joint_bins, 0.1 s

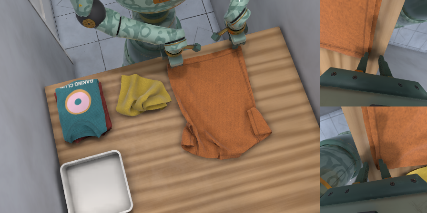R joints 15 2 -74 68 43 -87 3, 204 20 22, -5 -1 -100, 100 0 -5, 30. L joints -19 25 -24 95 28 -79 -38, 195 279 23, 6 12 -99, -100 1 -6, 30. Torso joints 567. Base. Camera 697 -149 1302, -24 6 -97, 26 96 -1

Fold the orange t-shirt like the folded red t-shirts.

127 133 131 142 129 119 134 70 125 128 131 138 129 117 133 69 128 128 128 128
